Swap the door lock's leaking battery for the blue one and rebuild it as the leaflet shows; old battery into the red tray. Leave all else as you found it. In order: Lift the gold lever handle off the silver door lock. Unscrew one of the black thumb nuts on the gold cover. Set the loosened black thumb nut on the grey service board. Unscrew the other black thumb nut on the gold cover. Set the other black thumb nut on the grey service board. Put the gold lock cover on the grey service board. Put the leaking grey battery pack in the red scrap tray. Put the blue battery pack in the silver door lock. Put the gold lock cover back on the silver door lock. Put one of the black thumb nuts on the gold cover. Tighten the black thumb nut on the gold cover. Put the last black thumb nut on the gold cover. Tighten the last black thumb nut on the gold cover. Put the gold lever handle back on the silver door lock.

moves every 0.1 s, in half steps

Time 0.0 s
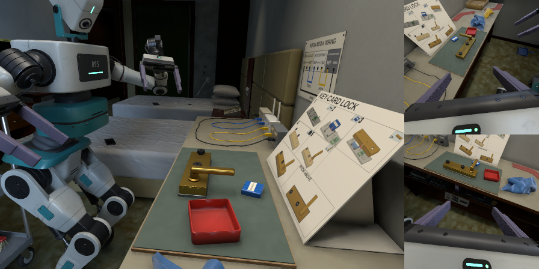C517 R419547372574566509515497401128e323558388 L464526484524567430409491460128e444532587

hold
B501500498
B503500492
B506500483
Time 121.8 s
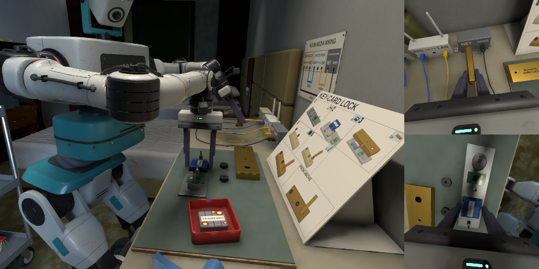C517 R502575419500600500400500508064e472511350 L550559499557582494490500401022e473507567

R503438503499476501500
R505444503497470500500
R510464502494466500500
R514484504493466501500
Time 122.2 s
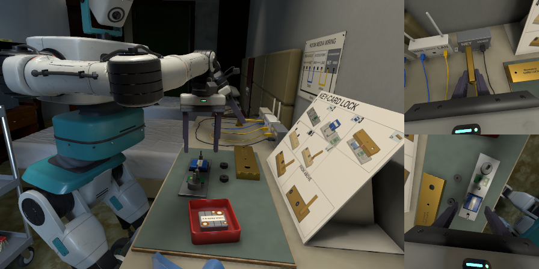C517 R503564420501600498401500486091e473505353 L550559499557582494490500401022e473507567

R517494507493464498500
R517498507492464497500
R517500507492464497500
R517500507495464497500
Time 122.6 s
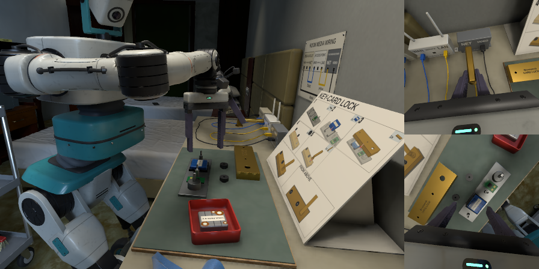C517 R507563421503600492409500459092e475503358 L550559499557582494490500401022e473507567

R517500507493464495500
R517502507493464495500
R517502507493466495500
R517500507495466494500
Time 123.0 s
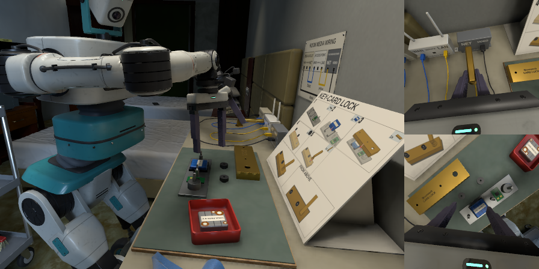C517 R510563423509599489424499436092e476501361 L550559499557582494490500401022e473507567

R517500507495464494500
R515500505495464494500
R518500505496464493500
R517500507496464493500
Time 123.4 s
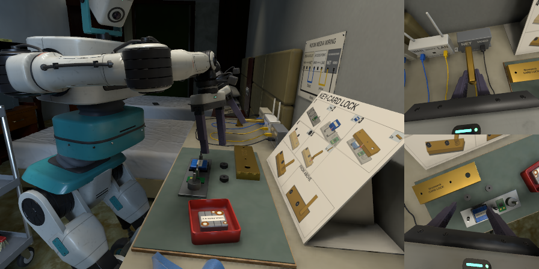C517 R514563424517598488444500417092e476500362 L550559499557582494490500401022e473507567

R517500507496464493500
R517500507496464493500
R518500505498464491500
R517500507499464493500
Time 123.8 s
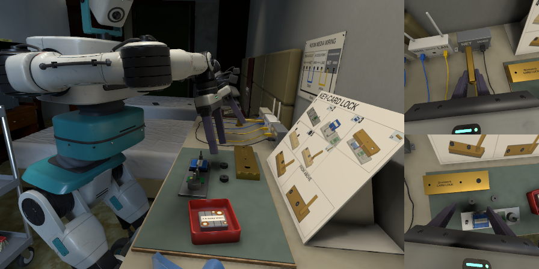C517 R518563426525596492470500405092e475500360 L550559499557582494490500401022e473507567

R515500505499464493500
R517502507499466493500
R517500507500466492500
R517500507500464492500
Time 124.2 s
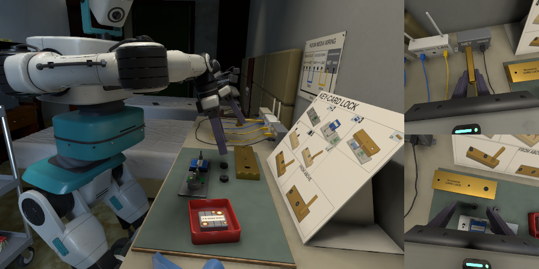C517 R522563427532595499497500400092e474500357 L550559499557582494490500401022e473507567

R517500507500464492500
R517500507500464492500
R517500507502464493500
R515500505502464493500
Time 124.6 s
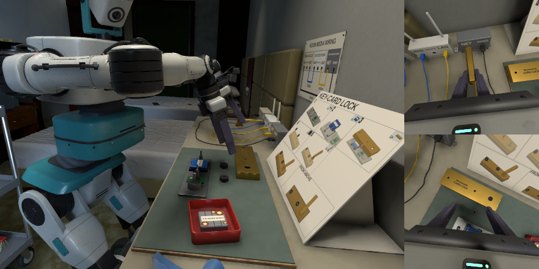C517 R525563429537593509525500403092e473502352 L550559499557582494490500401022e473507567

R517500507503464492500
R517500507503464492500
R517500507505464493500
R517502507505466493500
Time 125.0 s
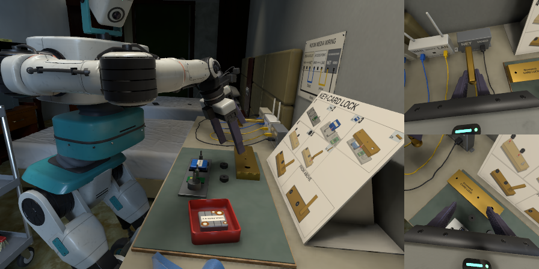C517 R529563430537590522551500414092e471505348 L550559499557582494490500401022e473507567

R518502505505466493500
R517500507505464493500
R515500505506464495500
R515500505506464495500
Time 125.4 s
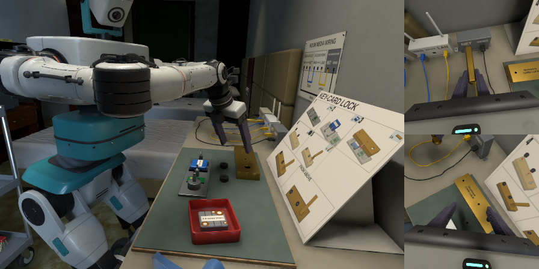C517 R533564432534587535572500431092e469509345 L550559499557582494490500401022e473507567

R517500507506464495500
R517500507506464495500
R517500507507464496500
R517500507507464496500
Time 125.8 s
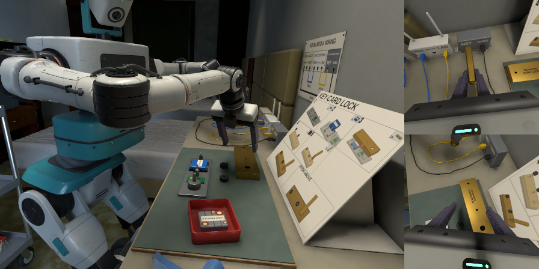C517 R536564433525584548589500453092e469513345 L550559499557582494490500401022e473507567

R517502507507464496500
R517500507507464496500
R517500507507466496500
R514500506506470497500
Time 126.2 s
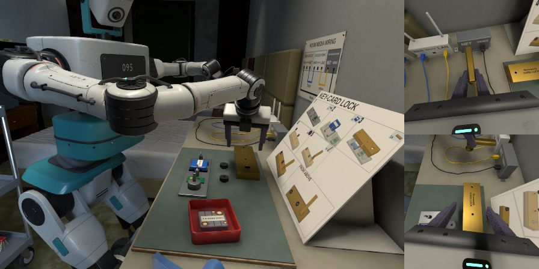C517 R540564434512581558598500479092e472517351 L550559499557582494490500401022e473507567

R508502503504480499500
R503502500501492499500
hold
R500498500500500500500
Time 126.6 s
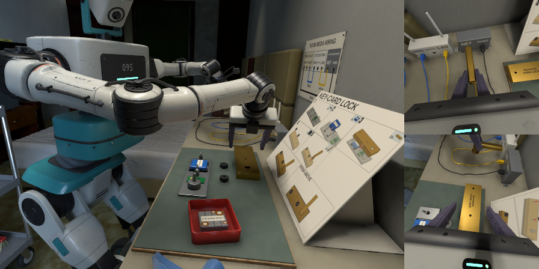C517 R541564435507579560599500488092e473518354 L550559499557582494490500401022e473507567

hold
hold
hold
R501520501500498500500
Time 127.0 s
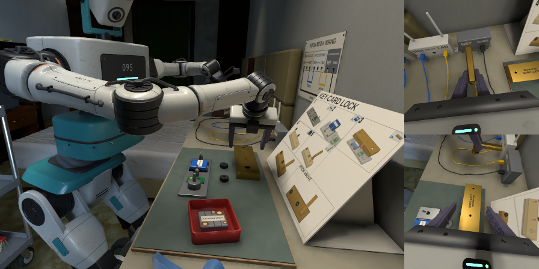C517 R541564435507579561599500489092e473518355 L550559499557582494490500401022e473507567

R501540501
R500546500500498500500
R500540500
R500536500
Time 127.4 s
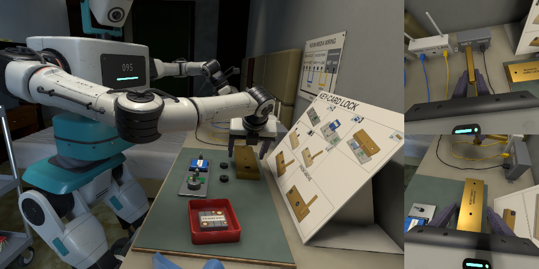C517 R541574435506579561600500490092e473522356 L550559499557582494490500401022e473507567

R500532500
R500518500
R500506500
hold
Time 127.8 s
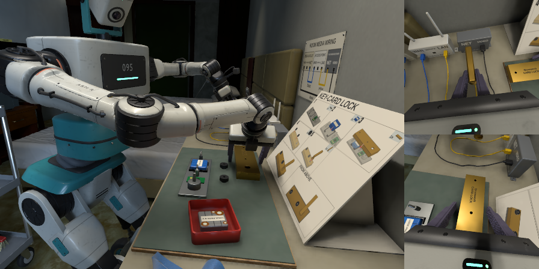C517 R541577435506579561600500490092e472525356 L550559499557582494490500401022e473507567

R500500500500500500467
hold
hold
hold
hold
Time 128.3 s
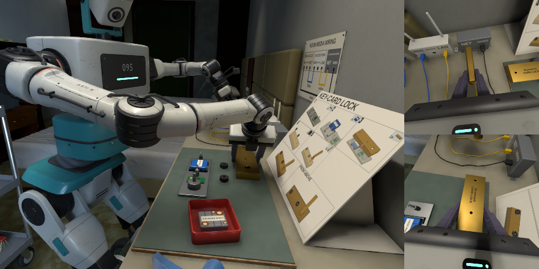C517 R541577435506579561600500490068e472525356 L550559499557582494490500401022e473507567

hold
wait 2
R500478500
R500456500
R499436499
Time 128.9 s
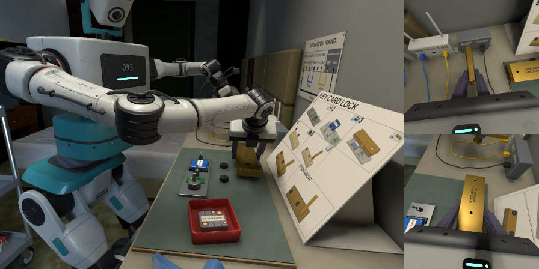C517 R541573435506579561600500490069e473522356 L550559499557582494490500401022e473507567

R492432494
R479444479
R465462464
R453480451
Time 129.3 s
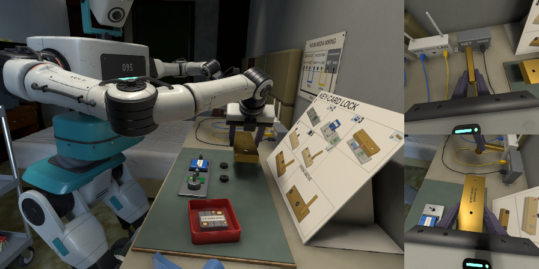C517 R537561431506580560599500490069e471517349 L550559499557582494490500401022e473507567

R442494441
R437502436
R436502434
R436500437
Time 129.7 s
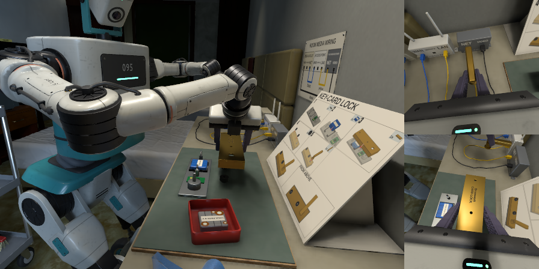C517 R524560417507579560599499490069e459519332 L550559499557582494490500401022e473507567

R441502443
R463502461
R484500482
hold
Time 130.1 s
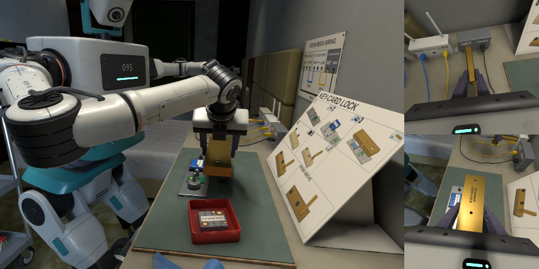C517 R515561408506579561599500490069e451520324 L550559499557582494490500400022e473507567

R499500499
hold
hold
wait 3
R474498504
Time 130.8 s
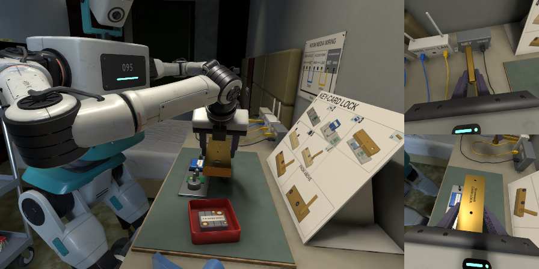C517 R515561408506579561600500490069e451520324 L550559499557582494490500401022e473507567

R446500508
R433510506e461498471
R437522505
R462534502
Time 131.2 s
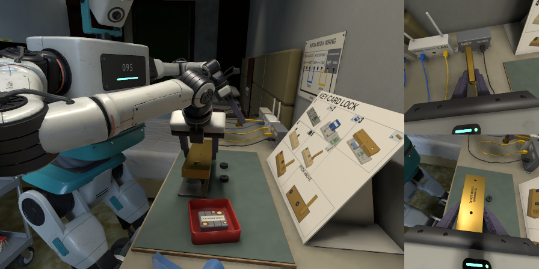C517 R501564409506579560599500490069e443521318 L550559499557582494490500401022e473507567

R487540501
R499532501
R500522500
R500516500
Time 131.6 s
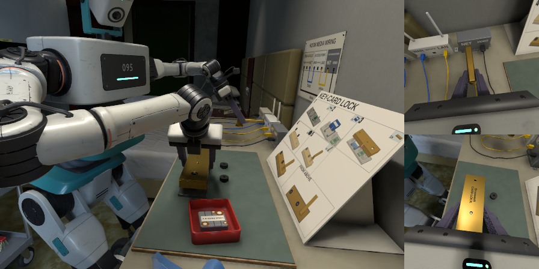C517 R501571409506579561600500490069e441524318 L550559499557582494490500401022e473507567

R500514500
R500518500
R500522500
R499514499
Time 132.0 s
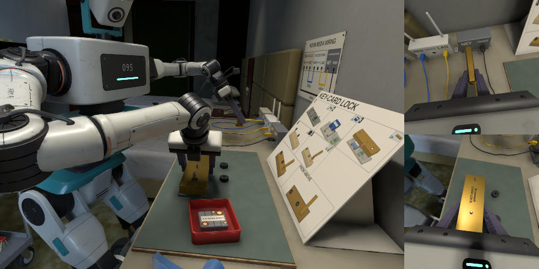C517 R501575409506579561600500490069e441526319 L550559499557582494490500401022e473507567

hold
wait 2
R500502500499500499515
hold
R500502500500500500500
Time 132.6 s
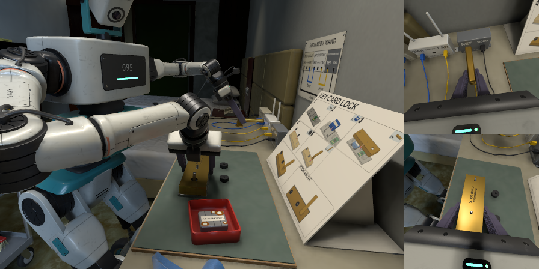C517 R501575409506579560600500490077e441526318 L550559499557582494490500401022e473507567

hold
hold
hold
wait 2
R500476500500492500500
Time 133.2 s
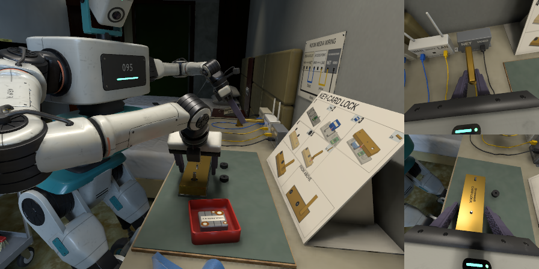C517 R501575409506579561600500490084e441526318 L550559499557582494490500401022e473507567

R501452501500482500460
R507446505494476500460
R512452508489472499460
R516468512483470499500
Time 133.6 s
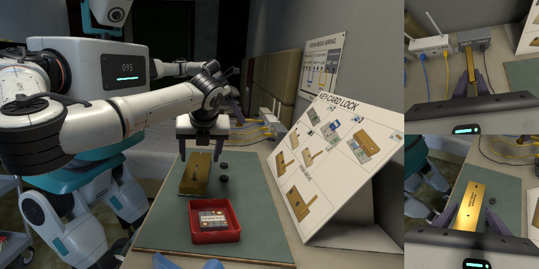C517 R502565410496582558600500507084e449521323 L550559499557582494490500400022e473507567

R522486515479472497500
R526496517478474496477
R526500517478474493500
R526502517478472493500
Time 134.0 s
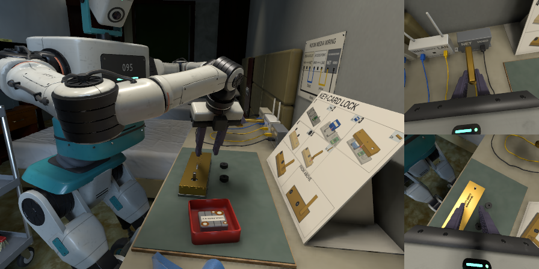C517 R507563414488590542596500529042e462514334 L550559499557582494490500400022e473507567

R526502517478472493500
R529500517478474490500
R527500519478474487500
R527500519480474486500
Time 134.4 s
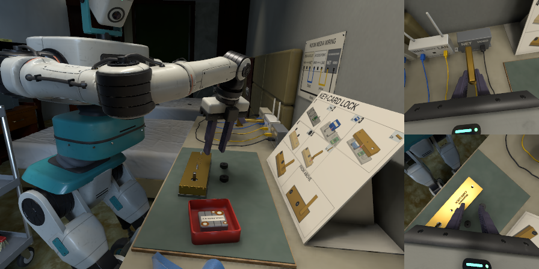C517 R513563418487596523588500548042e471508348 L550559499557582494490500400022e473507567

R526500517481474488500
R526502517481472488500
R525504516482472486500
R523508514485472484500
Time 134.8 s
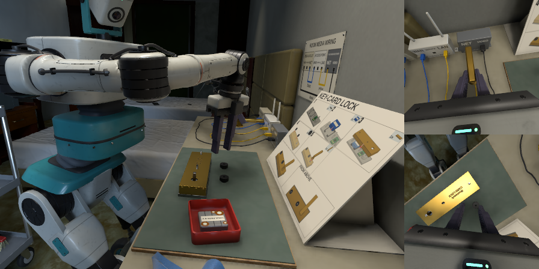C517 R519564422493600507575501566042e475503360 L550559499557582494490500400022e473507567

R521516511488470487500
R514528509492468491500
R507536505496470496500
R501526501499480499500
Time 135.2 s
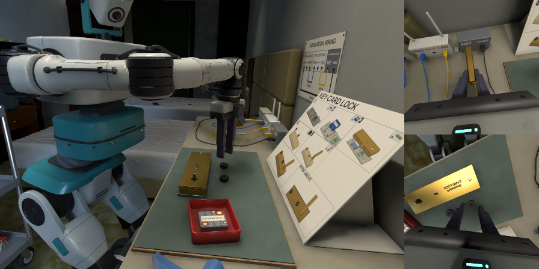C517 R522569424500600499558501582042e477504364 L550559499557582494490500401022e473507567

R500512500501490499500
R500504500
R500502500500500500500
hold
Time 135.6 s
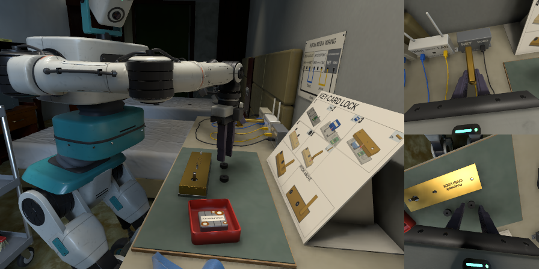C517 R522571424500600500554500584042e477505364 L550559499557582494490500401022e473507567

hold
hold
R499516499
R500534500
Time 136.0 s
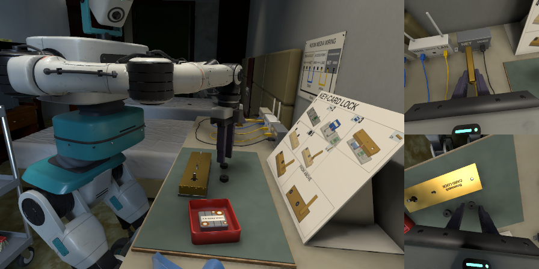C517 R522574424500600500554500584042e477506364 L550559499557582494490500401022e473507567

R500538500
R500530500
R500518500
R500506500
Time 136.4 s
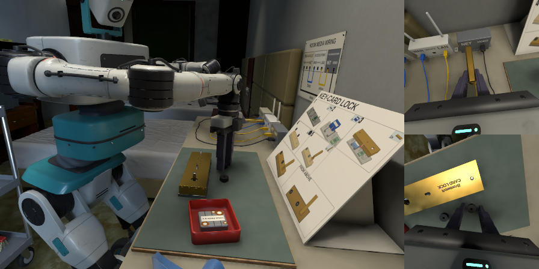C517 R522579424500600500554500584042e477509364 L550559499557582494490500401022e473507567

hold
R500498500500500500474
hold
hold
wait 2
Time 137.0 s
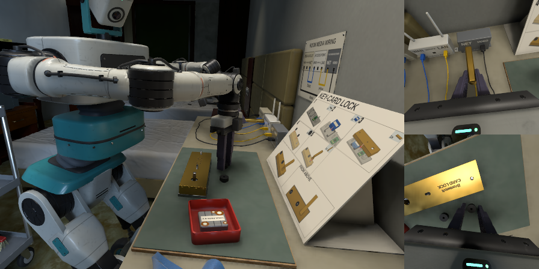C517 R522579424500600500554500584026e477509364 L550559499557582494490500401022e473507567

hold
hold
hold
R500490500500492500500
R500478500500482500500
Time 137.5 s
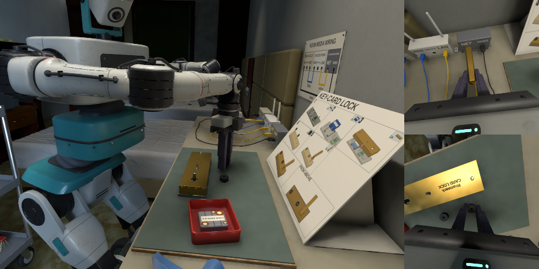C517 R522578424500600500552500585026e477509364 L550559499557582494490500401022e473507567

R500466500500474500500
R499460499500468500500
R497458500500466500500
R496460504500466500500
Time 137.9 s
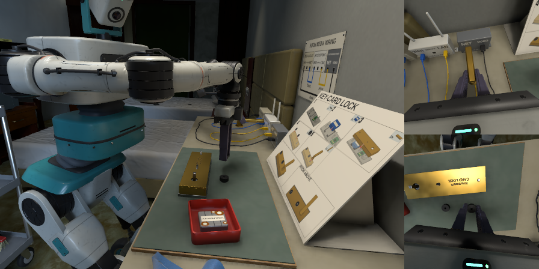C517 R522570424500600500531500595026e477505363 L550559499557582494490500401022e473507567

R490468506499466501500
R482478513499464501500
R476488518500464500500
R469496522500466500500
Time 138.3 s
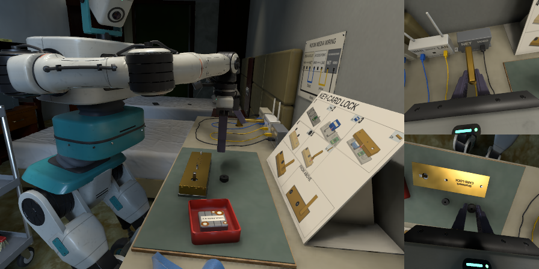C517 R518564426500600500504500600026e477502364 L550559499557582494490500401022e473507567

R465502523501466501500
R463504525501464501500
R465504526500466500500
R467504524500470500500
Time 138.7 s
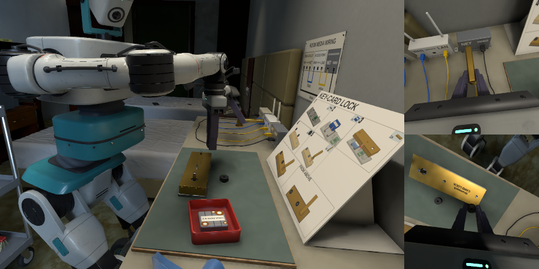C517 R510565432500600500477500597026e477502365 L550559499557582494490500401022e473507567

R478502514500480500500
R490502506501492501500
hold
R500500500500500500500
